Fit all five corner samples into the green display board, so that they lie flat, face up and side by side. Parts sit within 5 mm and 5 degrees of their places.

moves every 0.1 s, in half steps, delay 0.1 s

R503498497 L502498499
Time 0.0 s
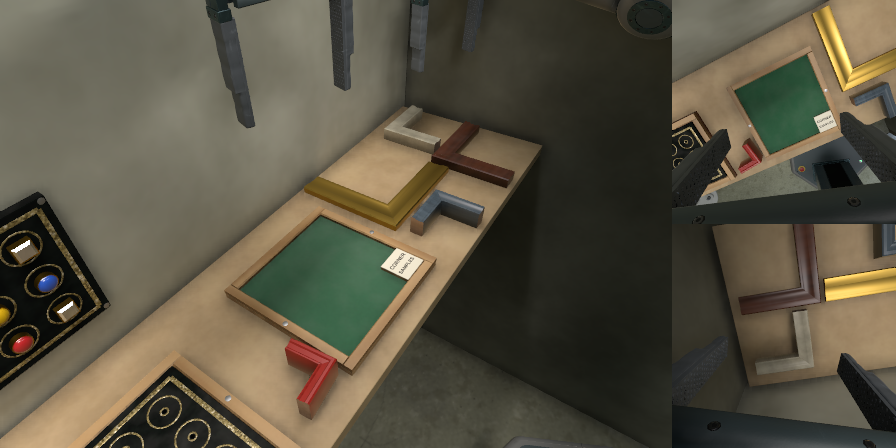C542 R545595469500600500419500442128e614557427 L481569381500600500581500559128e448504303

B498503505
B493511518
L502498496 B485521535
B478531550
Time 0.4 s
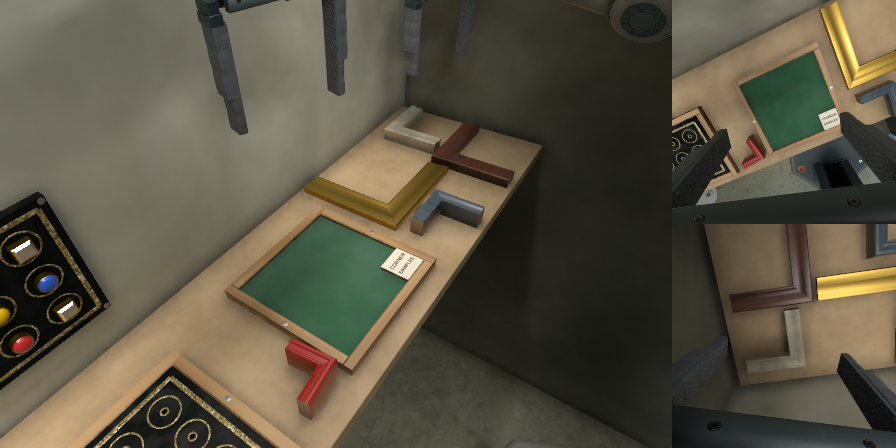C542 R539596465500600499421499439128e610557425 L478569375500600499579501561128e447504297

R494490484 B473537561
B470541567
B469541568
B472538563
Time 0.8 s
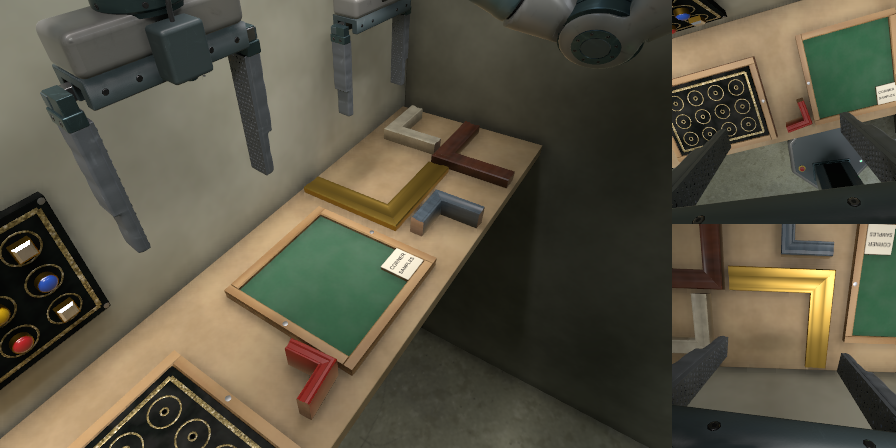C542 R504595428500600500433500425128e584557406 L460569328500600500567500575128e445504252

B476531554
R506502510 B483523540
B490513524
hold
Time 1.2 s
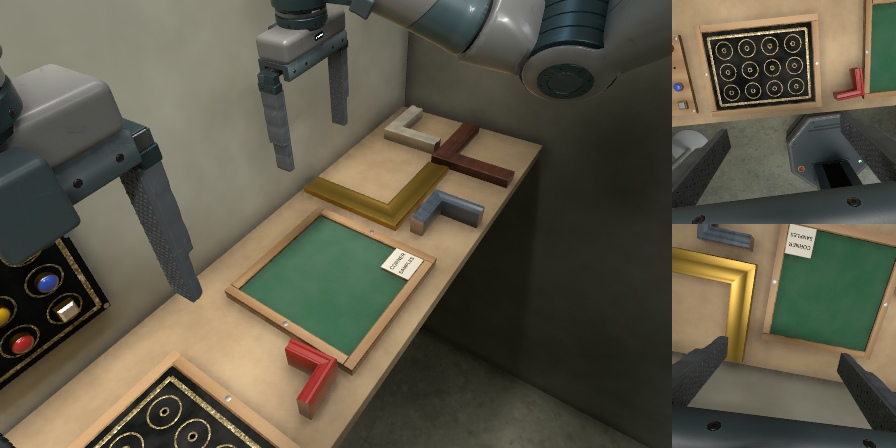C542 R483595397501600501445501417128e563557384 L454569291500600501555499583128e450504210

hold
hold
hold
hold
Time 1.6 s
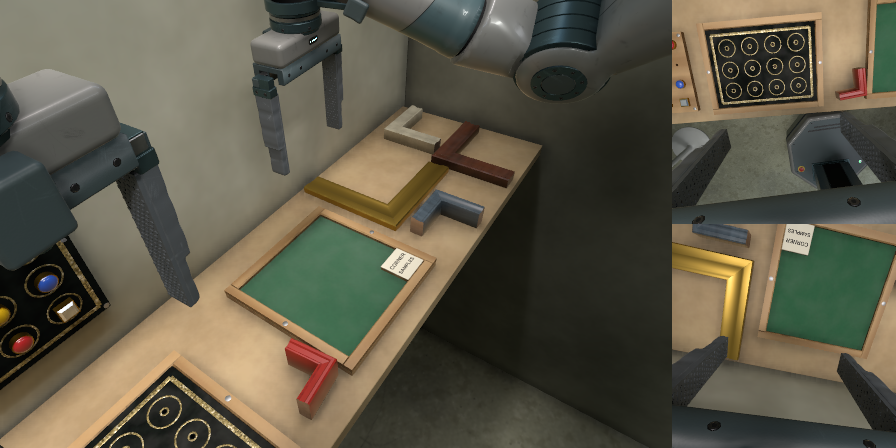C542 R482596398500600500445500416128e561557382 L454569293500600500555500584128e451504207

hold
hold
hold
hold
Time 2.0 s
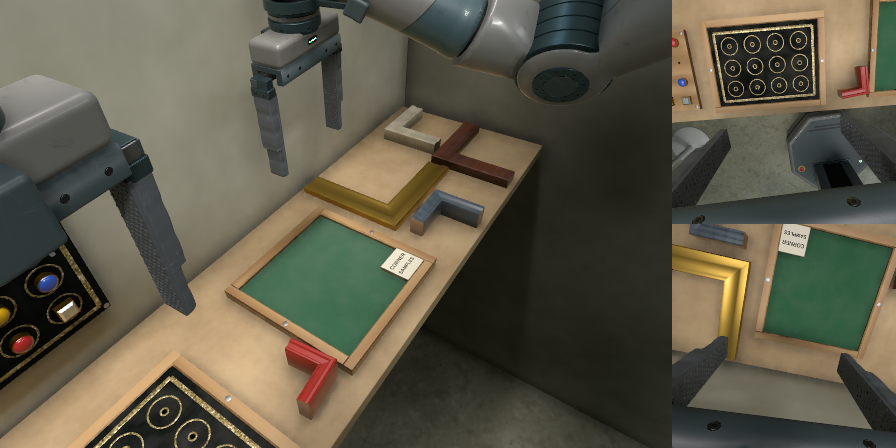C542 R482595396500600500445500416128e561557382 L454569290500600500555500584128e451504206

hold
hold
hold
R512506505e509496513
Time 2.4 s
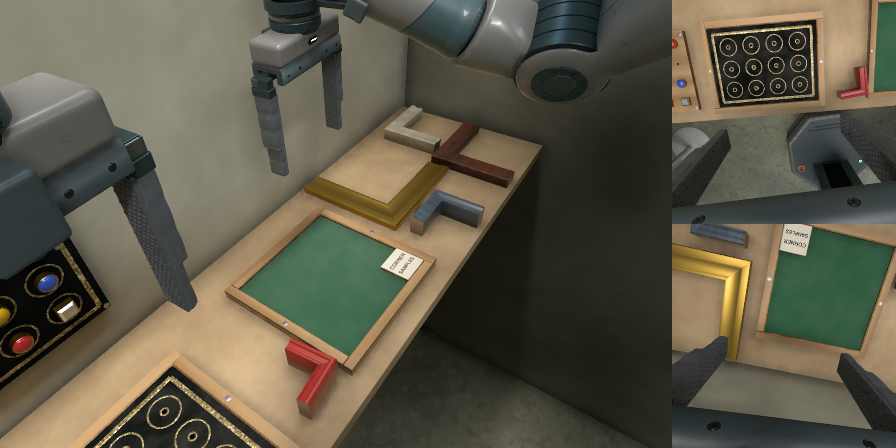C542 R482596397500600500445500416128e561557382 L454569291500600500555500584128e451504206

R525520513500502500500e527498527
R541542525e548502543
R554560535500504500460e561512539
R567580543500506500460e569524530
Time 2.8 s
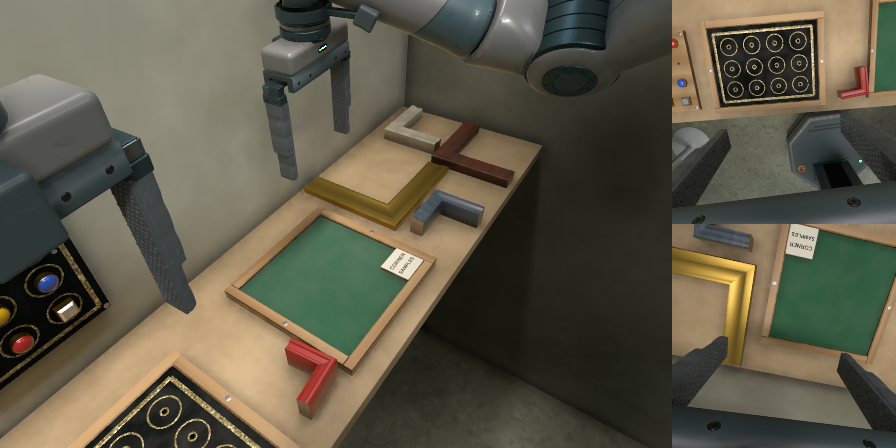C542 R486600399500600500445501417128e566557386 L454569291500600500555500584128e451504206

R571592544498506501460
R572596543498506501464
R568592541
R557580535500504500500
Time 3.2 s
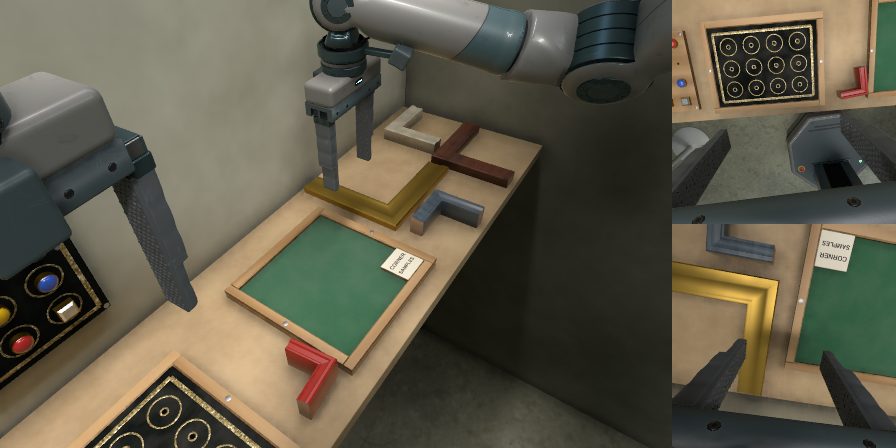C542 R498616407500600500442500419070e579563390 L454569291500600500555500584128e451504206

R545564530
R531544520
R521528511501502502500
R511514504
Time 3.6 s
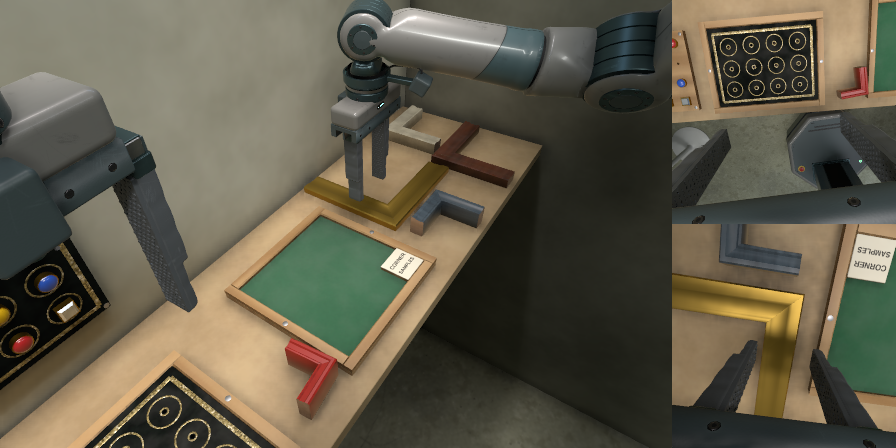C542 R505627412500600499441500420062e587567390 L454569291500600500555500584128e451504206

hold
hold
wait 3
R503496497
hold
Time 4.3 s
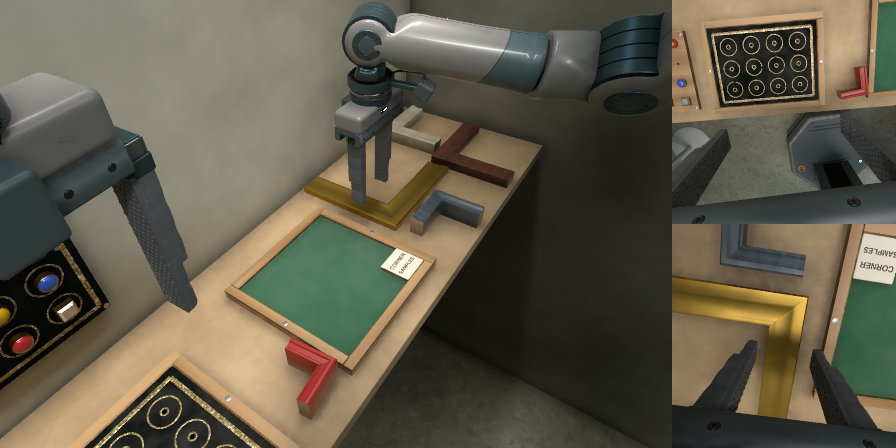C542 R506629413500600500440500420062e589567390 L454569291500600500555500584128e451504206

R504496499
hold
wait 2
R502504499
R501514502
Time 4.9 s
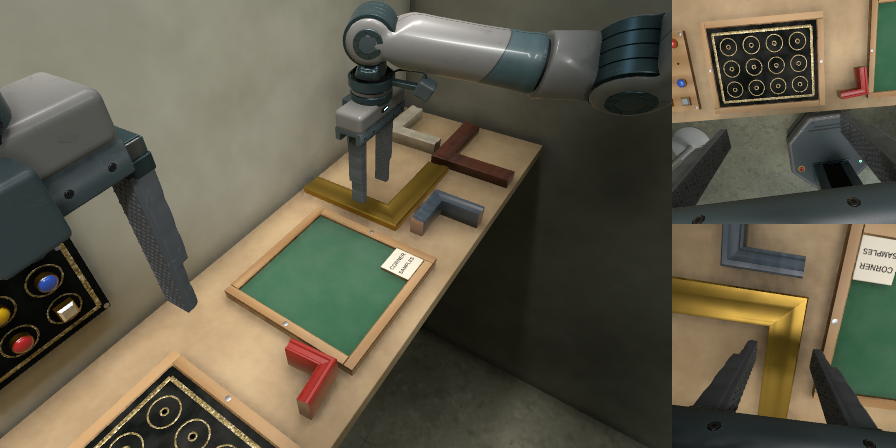C542 R506628412500600500440500420062e589567390 L454569291500600500555500584128e451504206

R500528500
R500538500
R502544499
R503542500
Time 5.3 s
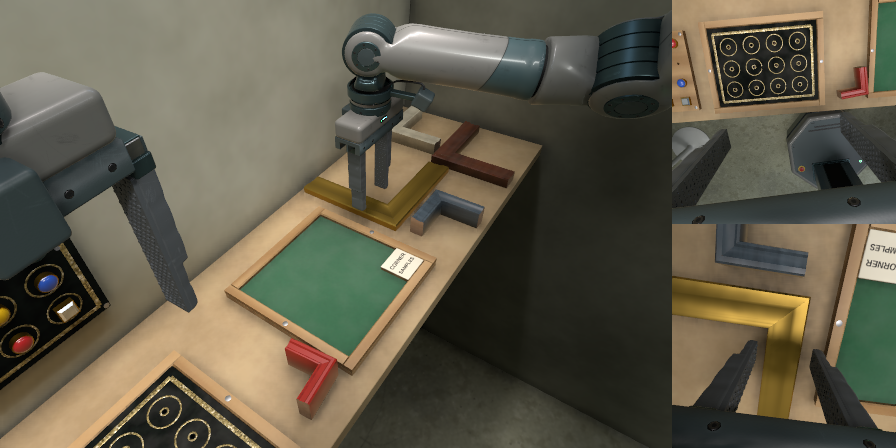C542 R506634413500600500440500420062e588568389 L454569291500600500555500584128e451504206

R503532500
R503520500
hold
hold
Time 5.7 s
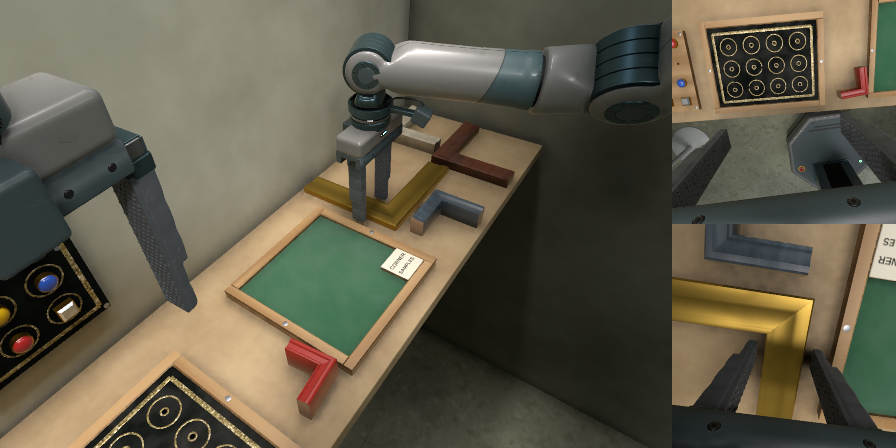C542 R506639413500600500440500420062e588569388 L454569291500600500555500584128e451504206

R502498499
R502498499500500500460
R502498499500500500460
R502498499500500500460
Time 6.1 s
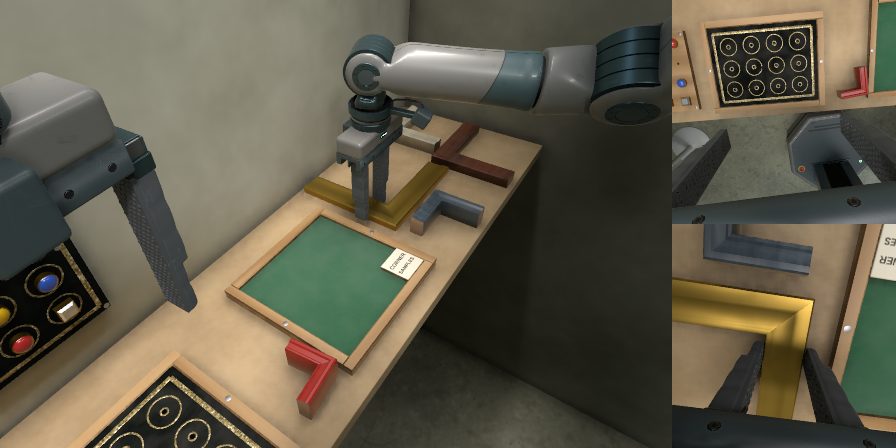C542 R506640413500600500440500420045e588570387 L454569291500600500555500584128e451504206

R502498499500500500490
R502498499500500500490
R502498499500500500490
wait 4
R503486500
R503472497500502500500
R501448492500506500500
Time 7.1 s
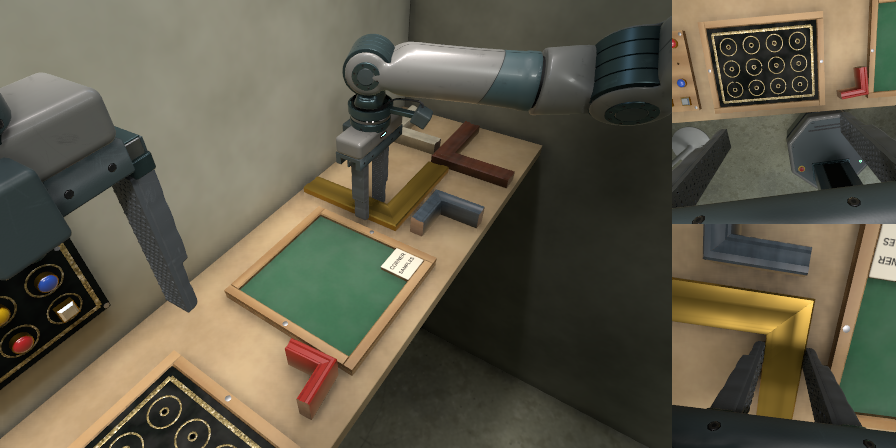C542 R506639413500600500440500420045e588570387 L454569291500600500555500584128e451504206

R500434482500514500500
R495432470500524500500
R491444460500532500500
R485466452500540500500
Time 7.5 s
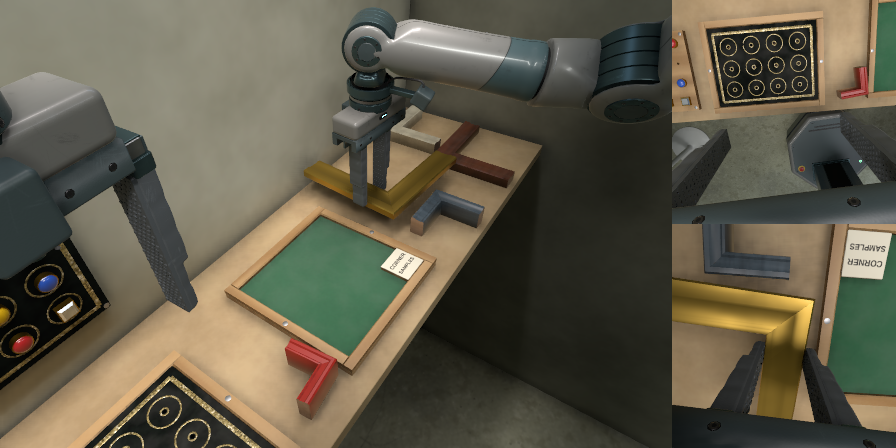C542 R505629409500600500432500426045e589569388 L454569291500600500555500584128e451504206

R482484449499544498500
R478494448499546498500
R475498450500548500500
R472498450502548499500
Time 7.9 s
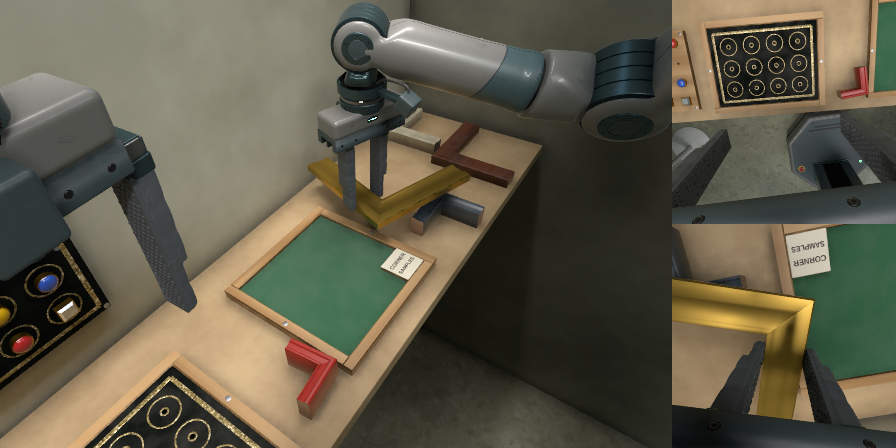C542 R502626401500600499415500447045e585572383 L454569291500600500555500584128e451504206

R470498454502548499500
R467498454500546500500
R466498458500546500500
R461498459500548500500
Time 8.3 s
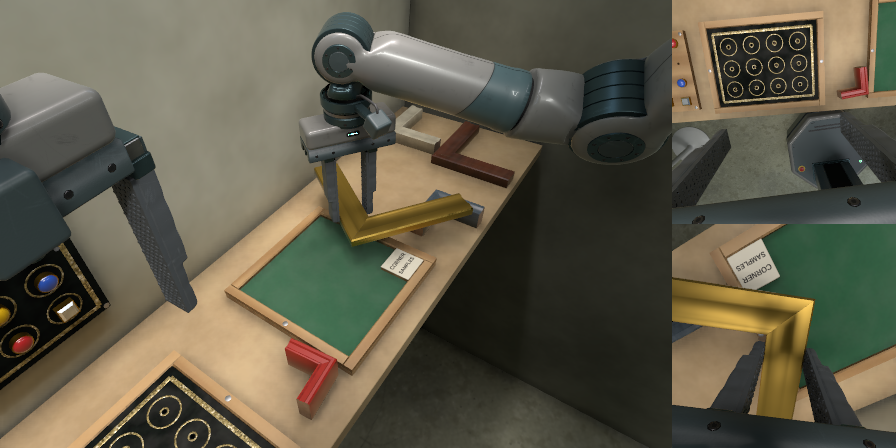C542 R496626393500600500404500474045e578574375 L454569291500600500555500584128e451504206

R460496463501548502500
R457496463501548502500
R455498465501546502500e450488464
R452498467500546500500
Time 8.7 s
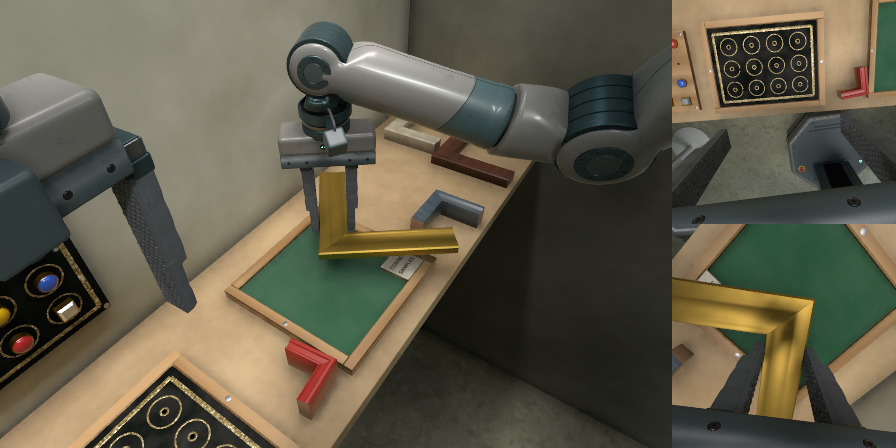C542 R488626386500600500400500503045e571575366 L454569291500600500555500584128e451504206

R449498470500548500500
R448496471500548500500
R446498473500548500500
R446506475501544502500
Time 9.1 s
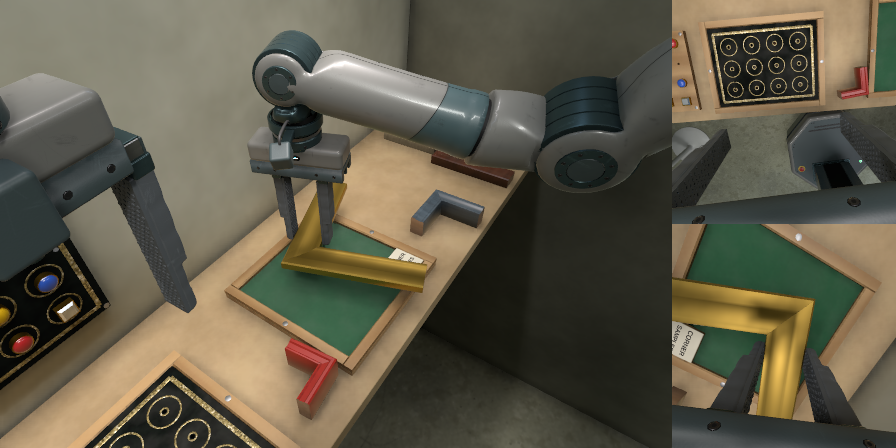C542 R479626380500600499405500532045e562572360 L454569291500600500555500584128e451504206

R447518480501542502500
R457530485501534502500
R464534489500528500500
R475530493500520500500
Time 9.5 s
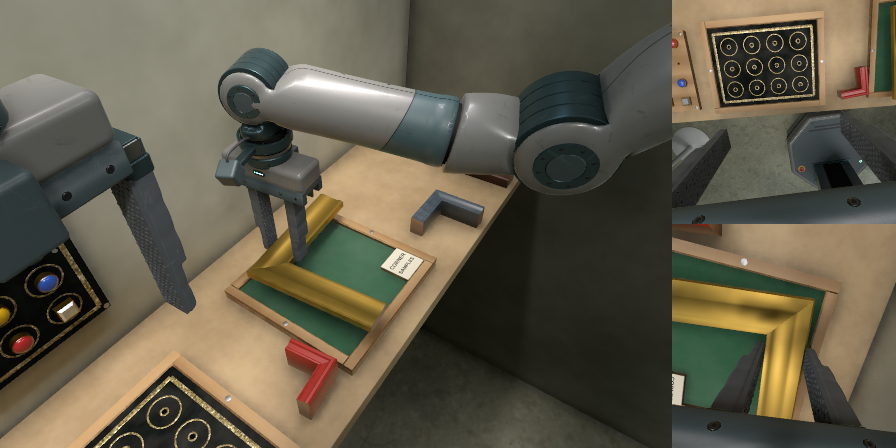C542 R470630377500600500416500554045e553567354 L454569291500600500555500584128e451504206

R483520496500512500500
hold
R500502500501502502500
hold
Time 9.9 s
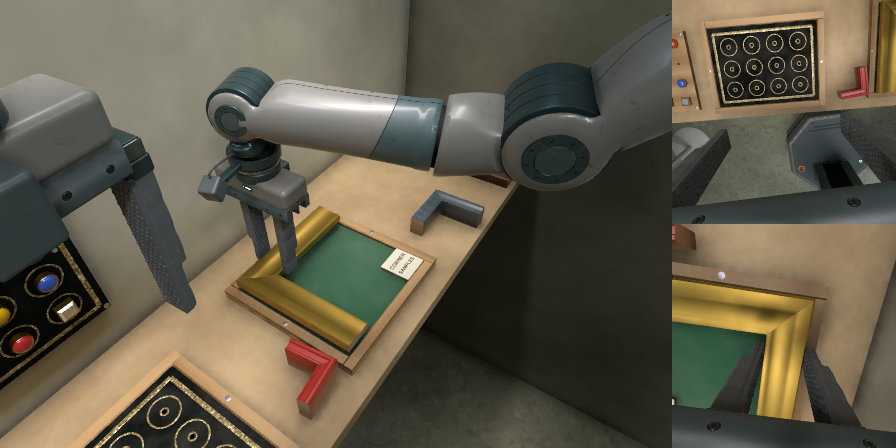C542 R467634376500600500420500560045e549564352 L454569291500600500555500584128e451504206

hold
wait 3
R504496502
R505496503
hold
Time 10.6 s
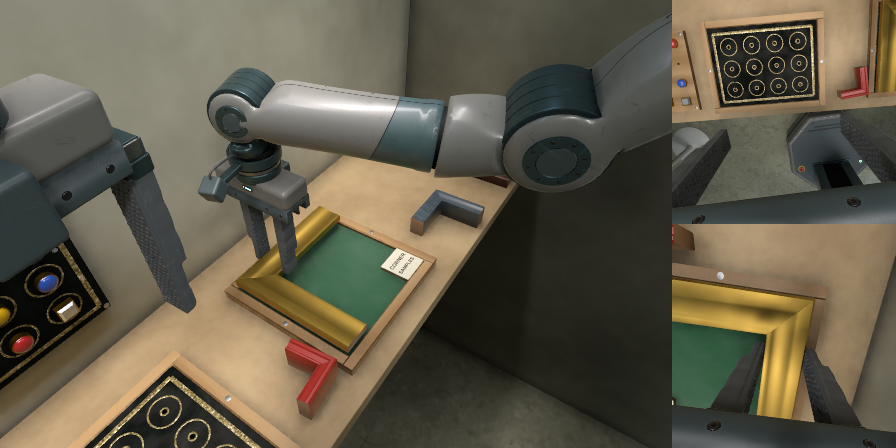C542 R467634376500600501420500560045e549565352 L454569291500600500555500584128e451504206

hold
hold
R503498500499500498500
R503500497
R502504499
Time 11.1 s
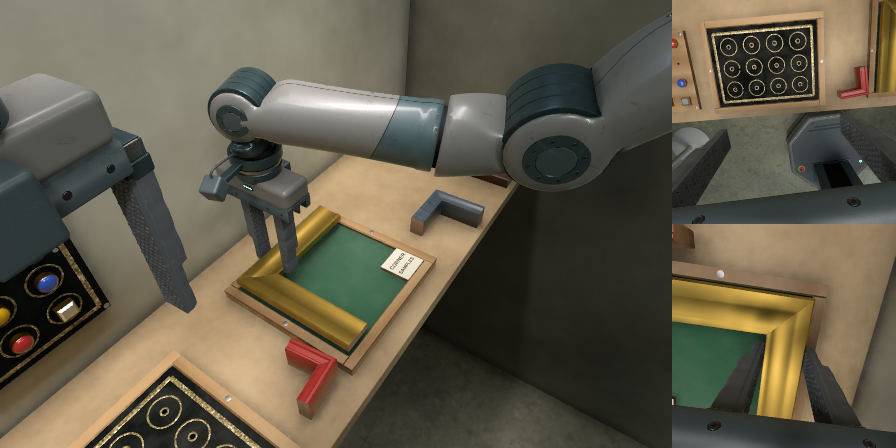C542 R467634377500600500420500560045e549564352 L454569291500600500555500584128e451504206

R503508497
R503508500
R503508500
R503506500
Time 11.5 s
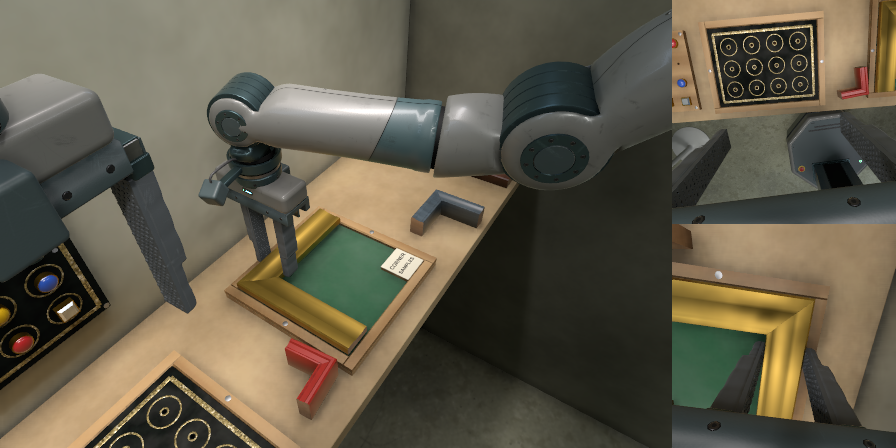C542 R467636376501600500420500560045e549564352 L454569291500600500555500584128e451504206

R504506499498500501510
R504504499498500501508
R504504499500500500500
hold
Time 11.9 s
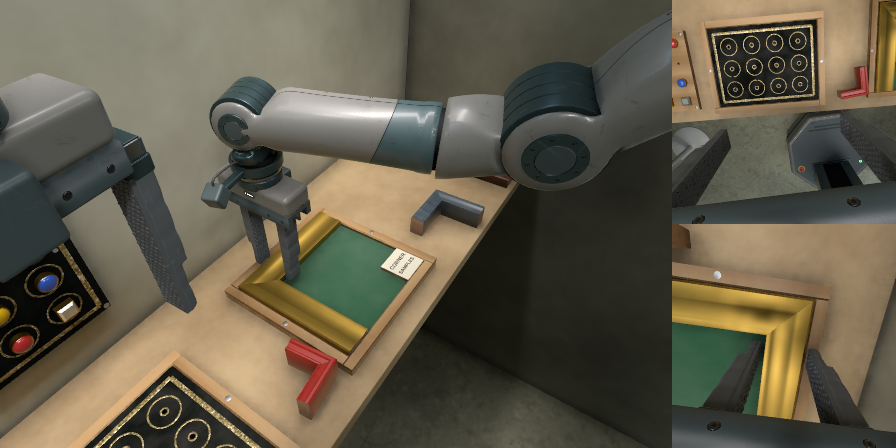C542 R467637376500600499420501560053e549564352 L454569291500600500555500584128e451504206

R503498500
hold
hold
R503486500
R505472503
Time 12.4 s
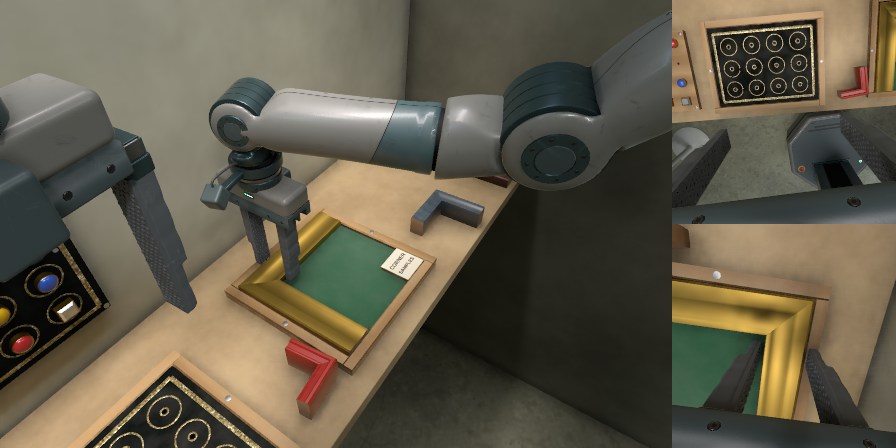C542 R467637376500600500420500560053e548564352 L454569291500600500555500584128e451504206

R516452510500494500500
R531442520500486500500
R550454536500476500500
R568474550500468500500
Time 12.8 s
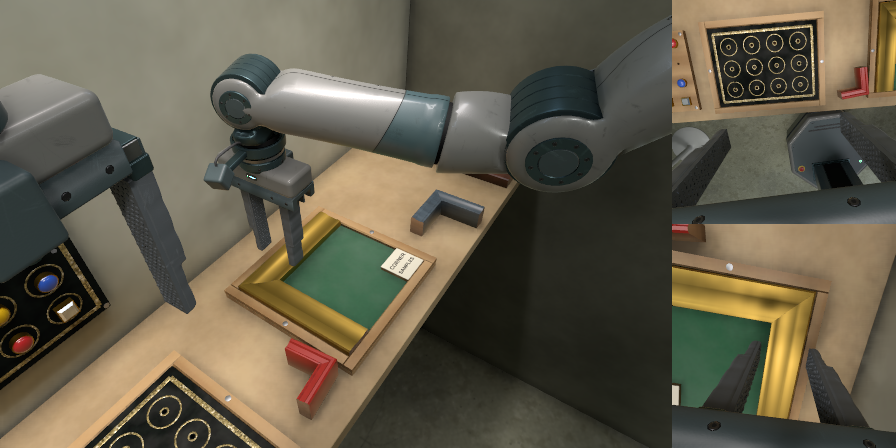C542 R469629378500600500417500556053e551566353 L454569291500600500555500584128e451504206

R581492562500460500500e564528558
R589498568500456500500
R595500571499452498500
R596500570499452498500
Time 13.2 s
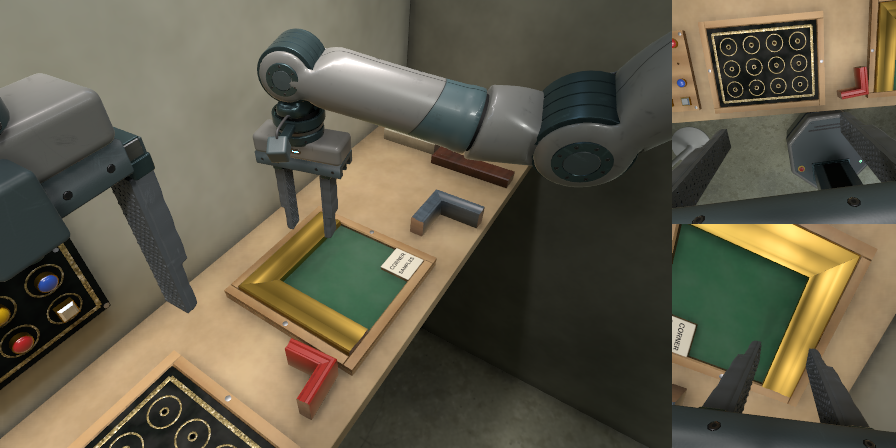C542 R483627389500600501406499535053e562571361 L454569291500600500555500584128e451504206

R596498573499452498500
R595498571499452498500
R596498573500452500500
R595498571500452500500
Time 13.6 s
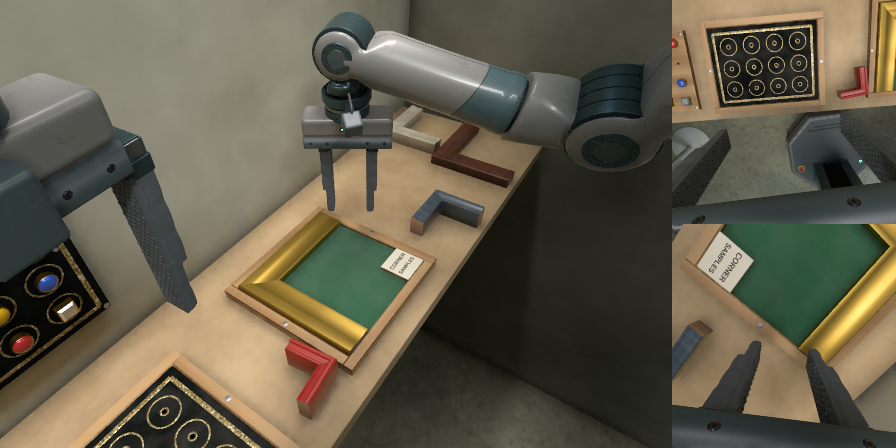C542 R499628402500600500400500506053e577575372 L454569291500600500555500584128e451504206

R596498573500454500500
R595498571499454498500
R595498571499452498500e582482563
R595498571499452498500e583478561
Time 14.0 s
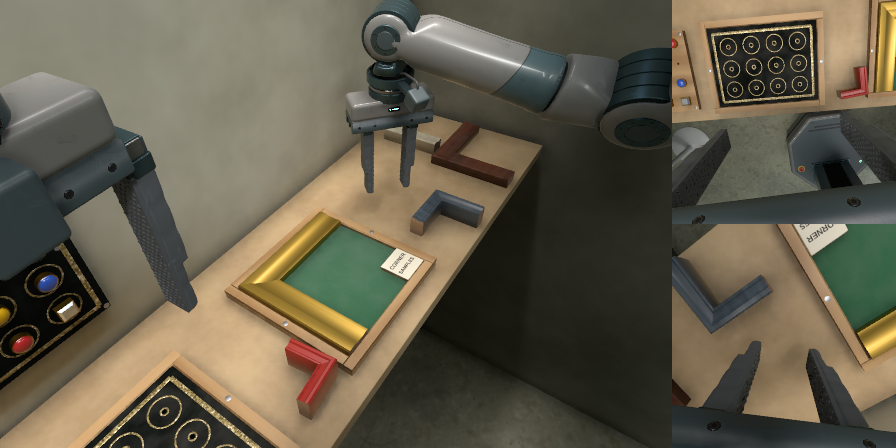C542 R515628414500600500403500477053e592575382 L454569291500600500555500584128e451504206

R595498571500452500500e584474556
R595498571500452500500
R596498570500452500500
R593498570500454500500
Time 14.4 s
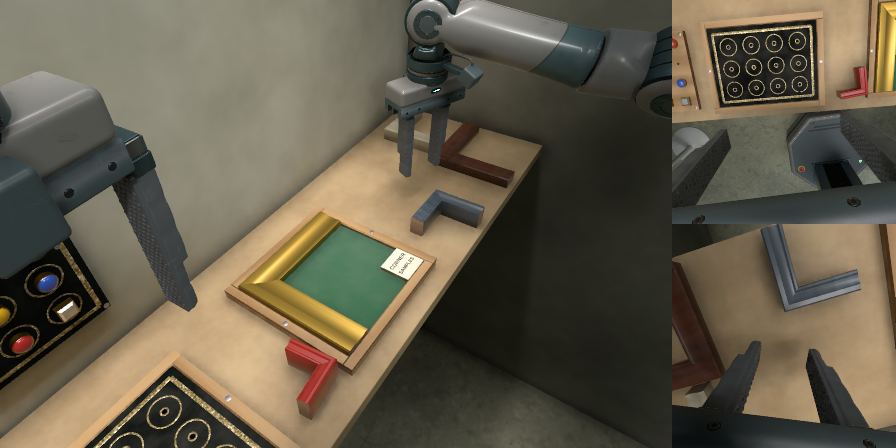C542 R532628427500600500414500449053e608571392 L454569291500600500555500584128e451504206

R589498565500456500500
R581498562500458500500
R570498553500464500500
R557498543500472500500
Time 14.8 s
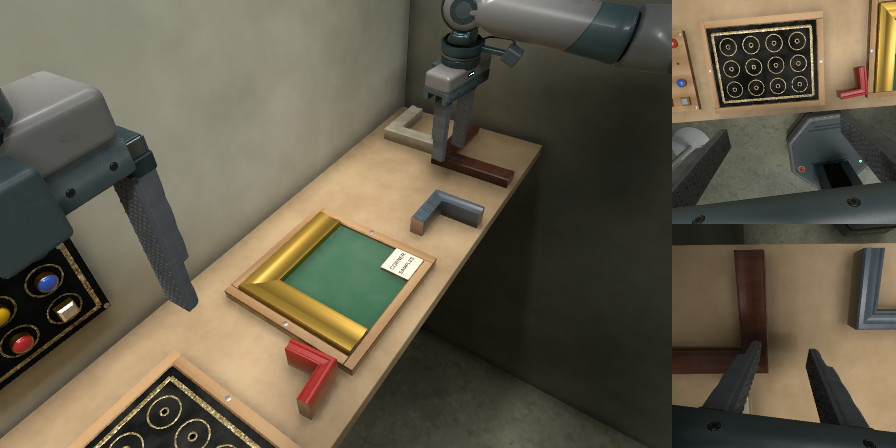C542 R547628439500600500430500428053e622565400 L454569291500600500555500584128e451504206

R538502528500480500500
R525504516500488500500
R514504507
hold
